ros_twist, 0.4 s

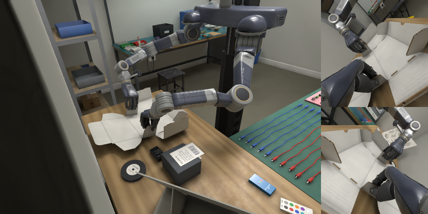R 586 -106 62, 15 5 -99, -5 100 5, 0, tips 15 40 124, 21 52 126, 5 52 124, -13 51 122, -28 49 109. L 587 124 61, 15 -6 -99, 6 100 -5, 0, tips 15 -43 124, 22 -54 125, 5 -54 125, -13 -53 123, -27 -51 109. Base. Camera 879 787 637, -39 -75 -54, -86 51 -7

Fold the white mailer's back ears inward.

right_twist: {linear: {x: -0.042, y: -0.001, z: 0.003}, angular: {x: 0.02, y: -0.74, z: -0.05}}
right_gripper: {position: 0.000}
right_thumb: {thumb_x: 0.000, thumb_y: 0.000, thumb_z: 0.000}
right_index: {index_x: 0.000, index_y: 0.000, index_z: 0.000}
right_middle: {middle_x: 0.000, middle_y: 0.000, middle_z: 0.000}
right_ring: {ring_x: 0.000, ring_y: 0.000, ring_z: 0.000}
right_little: {little_x: 0.000, little_y: 0.000, little_z: 0.000}
left_twist: {linear: {x: -0.040, y: -0.001, z: 0.003}, angular: {x: -0.05, y: -0.73, z: 0.02}}
left_gripper: {position: 0.000}
left_thumb: {thumb_x: 0.000, thumb_y: 0.000, thumb_z: 0.000}
left_index: {index_x: 0.000, index_y: 0.000, index_z: 0.000}
left_middle: {middle_x: 0.000, middle_y: 0.000, middle_z: 0.000}
left_ring: {ring_x: 0.000, ring_y: 0.000, ring_z: 0.000}
left_little: {little_x: 0.000, little_y: 0.000, little_z: 0.000}
cmd_vel: {linear: {x: 0.000, y: 0.000}, angular: {z: 0.000}}
